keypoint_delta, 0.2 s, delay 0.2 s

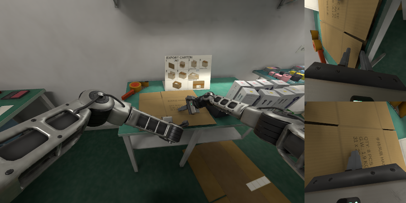R 195 498 506, -59 73 34, -10 -48 87, 0. L 70 498 373, -7 71 70, 7 70 -71, 30. Base. Head 0 40. Camera 527, 0 64 77, 100 0 0

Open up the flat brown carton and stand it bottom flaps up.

R499506499500502497500502497 L499467513501496503501502497 B500500500
